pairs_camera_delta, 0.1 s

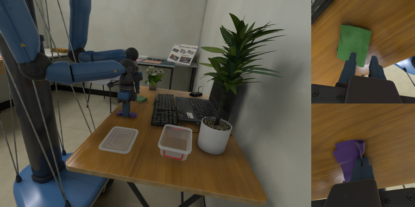R -143 51 781, -9 92 38, -19 36 -91, 2. L -127 -69 984, 2 89 45, -79 29 -54, 28. Base. Camera 1116, 9 -92 -38

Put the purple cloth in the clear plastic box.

R: position x=+0 y=+2 z=+1 rotation rx=-0.1 ry=-0.1 rz=+0.1 grip=-2 | L: position x=-1 y=-4 z=+4 rotation rx=-3.4 ry=-2.0 rz=+4.0 | base forward=+0 left=+0 turn_left=+0.0
